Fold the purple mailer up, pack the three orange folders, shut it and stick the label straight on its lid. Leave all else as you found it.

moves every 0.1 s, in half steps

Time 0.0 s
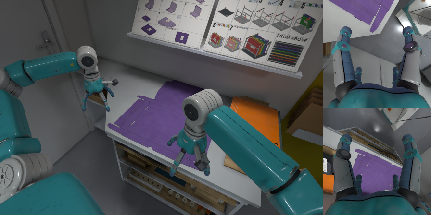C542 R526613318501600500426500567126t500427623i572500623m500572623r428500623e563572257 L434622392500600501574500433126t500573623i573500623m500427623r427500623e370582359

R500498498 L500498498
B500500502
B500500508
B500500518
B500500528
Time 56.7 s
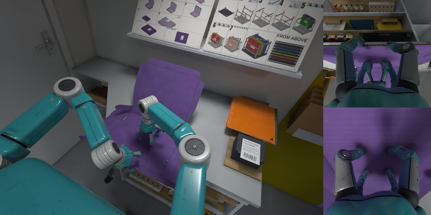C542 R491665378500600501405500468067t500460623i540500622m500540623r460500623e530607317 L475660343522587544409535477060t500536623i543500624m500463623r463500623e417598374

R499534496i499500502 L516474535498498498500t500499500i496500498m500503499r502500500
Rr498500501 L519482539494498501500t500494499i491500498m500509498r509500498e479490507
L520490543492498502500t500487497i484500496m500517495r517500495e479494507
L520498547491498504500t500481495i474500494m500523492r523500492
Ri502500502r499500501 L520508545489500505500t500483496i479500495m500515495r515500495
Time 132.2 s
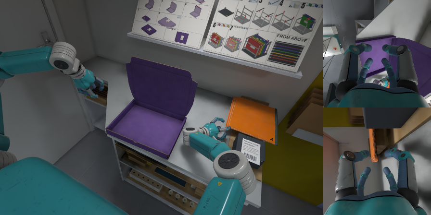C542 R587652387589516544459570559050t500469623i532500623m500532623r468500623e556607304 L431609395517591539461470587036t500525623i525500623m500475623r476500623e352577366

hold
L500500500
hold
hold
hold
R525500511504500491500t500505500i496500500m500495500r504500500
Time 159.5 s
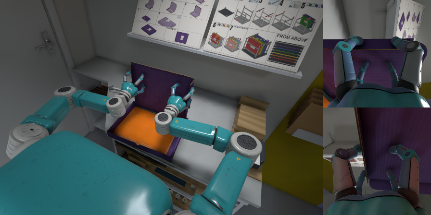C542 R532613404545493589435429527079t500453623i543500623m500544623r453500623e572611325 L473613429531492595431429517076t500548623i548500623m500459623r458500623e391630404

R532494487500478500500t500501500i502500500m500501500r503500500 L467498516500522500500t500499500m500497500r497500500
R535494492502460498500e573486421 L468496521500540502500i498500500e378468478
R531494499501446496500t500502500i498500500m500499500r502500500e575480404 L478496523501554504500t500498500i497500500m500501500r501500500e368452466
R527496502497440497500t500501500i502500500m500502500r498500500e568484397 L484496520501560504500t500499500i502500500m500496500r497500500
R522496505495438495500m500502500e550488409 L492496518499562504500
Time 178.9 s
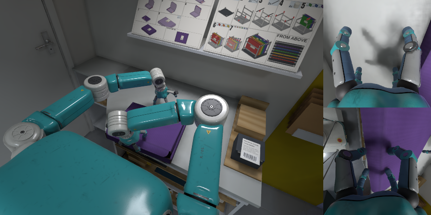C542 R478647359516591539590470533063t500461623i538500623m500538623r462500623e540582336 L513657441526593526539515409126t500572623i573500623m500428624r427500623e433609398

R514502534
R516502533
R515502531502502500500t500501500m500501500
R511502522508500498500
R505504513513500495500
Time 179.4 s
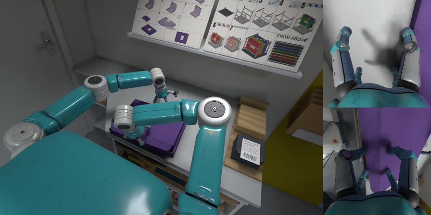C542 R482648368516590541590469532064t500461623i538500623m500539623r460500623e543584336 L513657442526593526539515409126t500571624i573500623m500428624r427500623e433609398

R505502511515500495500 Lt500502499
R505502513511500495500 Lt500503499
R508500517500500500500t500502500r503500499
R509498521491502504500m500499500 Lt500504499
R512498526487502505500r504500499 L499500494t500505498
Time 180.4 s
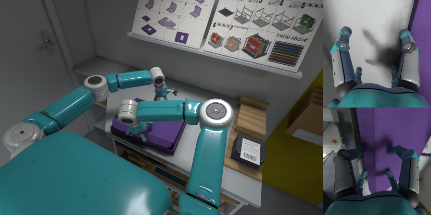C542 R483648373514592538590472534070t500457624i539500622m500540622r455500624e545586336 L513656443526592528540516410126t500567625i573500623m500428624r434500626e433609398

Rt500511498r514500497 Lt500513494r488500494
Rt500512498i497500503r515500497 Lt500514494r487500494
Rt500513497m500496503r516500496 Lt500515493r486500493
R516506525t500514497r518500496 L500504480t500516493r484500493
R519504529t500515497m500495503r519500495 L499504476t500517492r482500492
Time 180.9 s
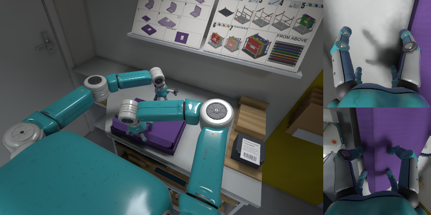C542 R483648374513591539590472534070t500458623i538500622m500541623r454500624e545586336 L513656444526592528540516410126t500567625i573500623m500428624r434500626e433609398

R521502528t500515497r522500494 L496504474t500518492r481500492
R520504526i498500502r523500494 L496504472t500520491r481500491
R515506521t500516497m500494502r524500493 L496504474r481500490
Lt500520491r486500491
Rt500514497r519500495 L499502484t500518491r489500492
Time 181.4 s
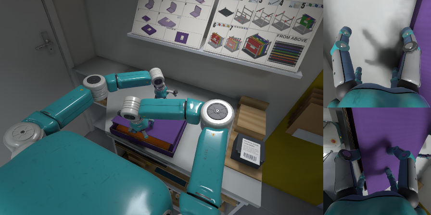C542 R485648377514592537590472534062t500462623i538500624m500537624r461500622e545587336 L512656442526592528541516410126t500572624i573500623m500428624r425500623e431608399

Lt500517490r489500491
Ri499500500m500497500r518500496 Lr490500491
hold
Rt500512498i499500500 Lr486500489
Ri499500499
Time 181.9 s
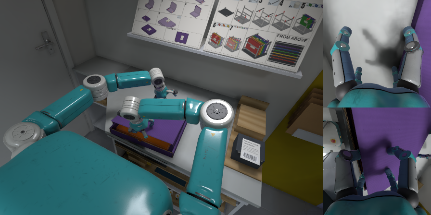C542 R485648376515592537590472534061t500463622i538500624m500537624r463500622e545586336 L512656442526592528540516410126t500573622i573500623m500428624r432500623e431608399

Rm500498499r517500497 Lr482500491
R506502509r516500497 Lr480500492
R502502502t500510498 Lr480500492
R497504495498504502500t500509499m500498500r515500498 Lt500514492r481500491
R496508491r514500498 Lt500512493r484500492
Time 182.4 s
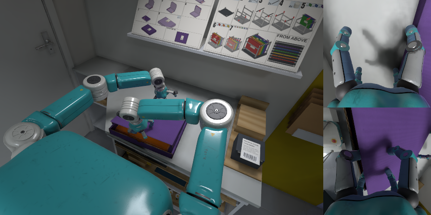C542 R484648375515592536590472533060t500464623i538500623m500538623r465500622e545586336 L512656441526593527539516409126t500577620i573500623m500428624r424500621e431608399

R496512493500502500500t500508499m500498500r513500498 Lt500509495r487500493
R499516494498502500500t500507499 Lt500506497r490500495
R499516496495502503500r511500498 Lt500504499r493500497
R502516498489500506500t500506499 Lt500502500r495500498
R502518500485500507500i497500500r510500497 Lt500501500r497500499
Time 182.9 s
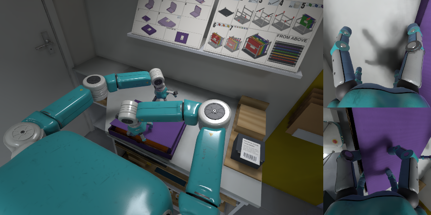C542 R483651374515592536590473533063t500463624i540500623m500539622r465500624e544588336 L512657441526593527539515409126t500580620i573500623m500428624r418500619e431609399

R502518500477502509500t500507499r510500497 Lt500500501r500500501
R502520498470502513500t500507498i496500501m500496501r509500497 Lt500499501r502500501
R502522498463502518500 Lt500498501r504500502
R502520500459502519500i493500502m500494502 Lt500498500r504500501
R502518502461502517500t500511497i492500502m500492502r512500496 Lt500498501r503500501
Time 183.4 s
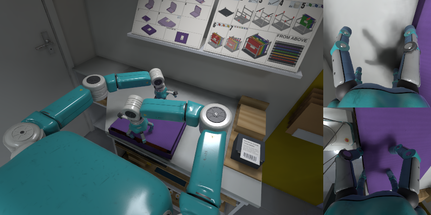C542 R483653372507598518592486537071t500459624i543500622m500543622r459500625e546593337 L512656440526593527539515409126t500575623i573500623m500428624r424500622e431609399

R505518505466502514500t500512497i490500502m500490502r514500495 Lt500499500r502500500
R506514507476502511500t500513497i489500502m500488502r516500495
R506510511483500508500r515500496
Rt500507498i494500500m500493500 Lt500501499
Rt500497501r509500498
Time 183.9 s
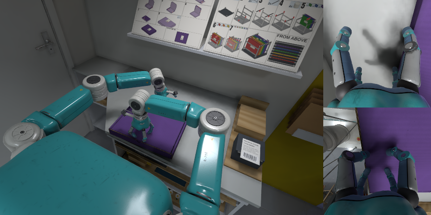C542 R483655373500600502593499538050t500471621i534500624m500534624r471500621e547597338 L512656440526593526539515409126t500572623i573500623m500428624r429500623e431608399

Rt500492502r494500502 Lr496500499
Rt500492502i500500499m500499500r490500503 Lt500502499
Rt500495501i501500500m500500499r491500503
Ri502500500m500501500 Lt500503499
R499506496t500498500m500502500r496500501 L501496496
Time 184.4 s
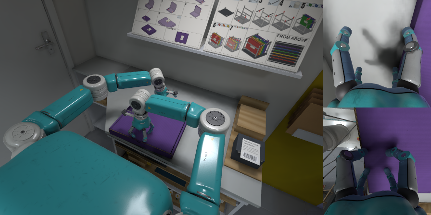C542 R484655374500600501593499538057t500463623i534500623m500533623r466500622e547598338 L512656440526593526539515409126t500572623i573500623m500428624r427500623e431608399

R499492496498502500500i503500500m500503501r495500501 L502480502
R497474495i504500500m500504501r494500501 L506458509
R494460493i504500500 L504438509t500501500r500500499
R496458493500502500500m500502500r499500500 L500434502t500499500r501500500
R497474497r501500500 L500456498t500498501
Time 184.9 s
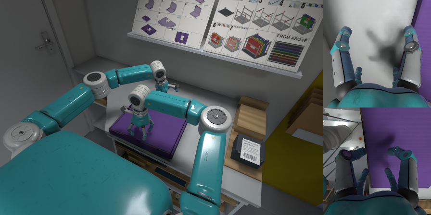C542 R483649373500600500593500536062t500462623i538500623m500537624r460500623e547594338 L513645442526593526539515409126t500574622i573500623m500428624r426500623e434603397

Lr501500501
hold
R500496498
L500496498
hold
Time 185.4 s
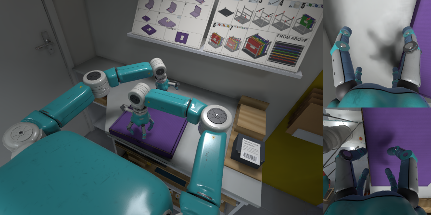C542 R483648373500600500593500536063t500462623i538500623m500538624r461500623e546594337 L513644442526593526539515409126t500573623i573500623m500428624r427500623e434602397

B496500500
B483500500
B468500500
B458500500
B454500500
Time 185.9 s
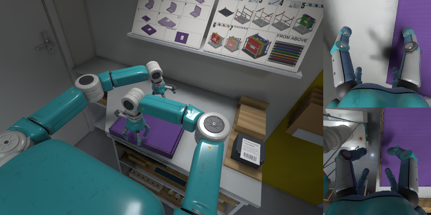C542 R477647361500600500593500536063t500462623i538500623m500538624r461500623e541593326 L507643430526593526539515409126t500573623i573500623m500428624r427500623e428602385

B458500500
B469500500
B485500500
hold
hold
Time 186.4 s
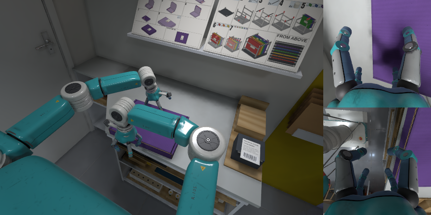C542 R472648350500600500593500536063t500462623i538500623m500538624r461500623e535594315 L502644419526593526539515409126t500573623i573500623m500428624r427500623e423602374

hold
hold
hold
hold
hold
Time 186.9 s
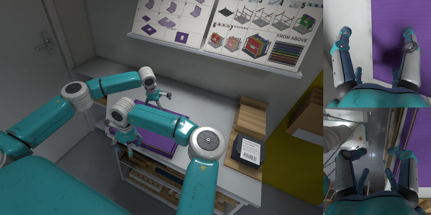C542 R471648350500600500593500536063t500462623i538500623m500538624r461500623e535594315 L501644419526593526539515409126t500573623i573500623m500428624r427500623e423602374

hold
R558486493514510517500t500507500i493500500m500492500r508500500 L485490497505528505500t500493500i491500501m500507500r508500500
R616474489530520536500t500512500i488500500m500487500r513500500 L472484496508554510500t500488500i487500501m500512500r512500500
R640470486536524543500t500512500i488500500m500487500r513500500 L470482494511564514500i488500500
R636470485536524543500t500512500i488500500m500487499r513500499 L468484495511562514500t500491499i490500499m500509499r509500499
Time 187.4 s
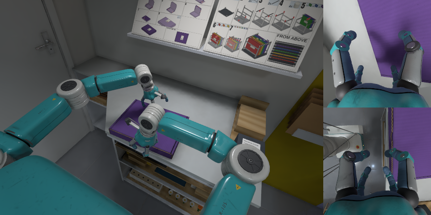C542 R491644349479596519595515526043t500471623i529500623m500528624r471500624e562597299 L497641418527593523506522403111t500562624i561500624m500438624r438500624e417601376

R632470485534524542500t500505500i495500500m500494499r506500499 L477490497506538509500t500494499i490500499m500510499r510500499
R634470487534524542500t500505500i495500500m500495500r506500500 Lt500494500i489500500m500510500r510500500
R636472487536524543500t500501500i498500500m500498500r502500500e571530327 Lt500495500i488500500m500511500r511500500
R634472485536524541500t500509497i487500495m500487495r513500495 Lt500494500i487500500m500512500r512500500
R634472485536526541500t500502500i497500500m500499500r502500500 Lt500493500i488500500m500511500r511500500
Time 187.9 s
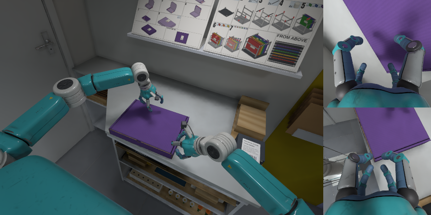C542 R527636346453569555587547516027t500479623i521500623m500519623r480500623e587606253 L494641418527594521489524404088t500553623i546500623m500452623r452500623e414601377

R632476485535528539500t500508497i489500495m500489495r511500495 Lt500492500i488500500m500512500r512500500
R631488480533536530500t500498501i503500502m500505502r496500502 Lt500491500i490500500m500512500r512500500
R625500471531546522500t500498501 Lt500491500i495500500m500505500r505500500
R613510465528554514500 L498496498t500489500i496500500m500506500r505500500
R604518463524558507500 Lt500489500r504500500
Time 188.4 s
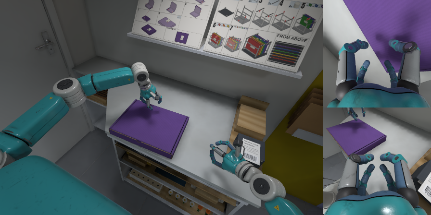C542 R562633341467535588576565503024t500481623i518500623m500519623r482500622e585605222 L495641418527594521489524404062t500540623i534500623m500465623r465500623e414601377

R596522463522558505500 Lt500492498i486500496m500515496r515500496
R592524463520556506500 Lt500498500i499500500m500502500r502500500
R589524466519554504500 Lt500493498i490500497m500510497r510500497
R587544477529550500500 Lt500499501i505500502m500495501r495500501
R579568489538544494500 Lr496500501
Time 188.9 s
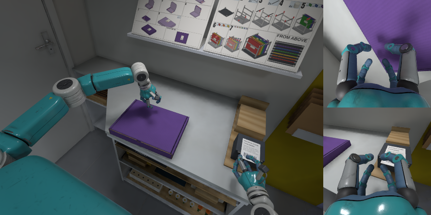C542 R589640333515514598569570480026t500480623i519500623m500520623r481500623e582605214 L494640418527594521489524404042t500530622i526500621m500474622r474500622e414600377

R552558493529528494500
R518522496514510497500
hold
hold
R507498513
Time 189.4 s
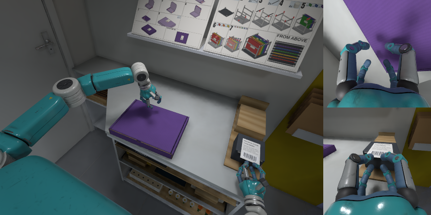C542 R596648332527500596568571481026t500480623i519500623m500520623r481500623e583620214 L494640418527594521489524404050t500532623i531500623m500469623r469500623e414600377

R512498526
R515498531
R515496530
R508496517
hold
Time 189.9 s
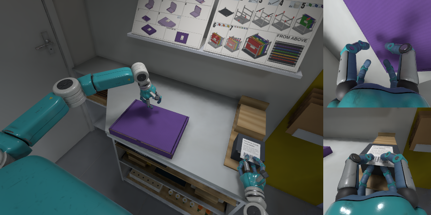C542 R599648339527500596568571481026t500480623i519500623m500520623r481500623e584625219 L494641418527594521489524404050t500532623i531500623m500469623r469500623e414601377

hold
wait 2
R500498500t500505500i496500500m500496500r504500500
hold
R500496500t500505500i495500500m500495500r504500500
R500496500t500505500i495500500m500495500r505500500
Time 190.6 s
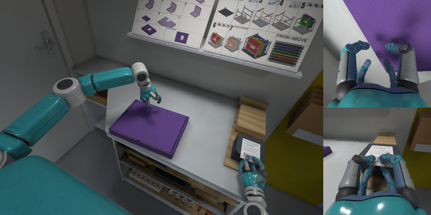C542 R599648340527500596568571481017t500486623i515500623m500516623r484500623e584625219 L494641418527594521489524404050t500532623i531500623m500469623r469500623e414601377

R500496500t500505500i495500500m500495500r505500500
Rt500505500i495500500m500495500r505500500
Rt500505500i495500500m500495500r505500500
Rt500505500i495500500m500495500r505500500
Rt500500499i495500500m500495500r505500500
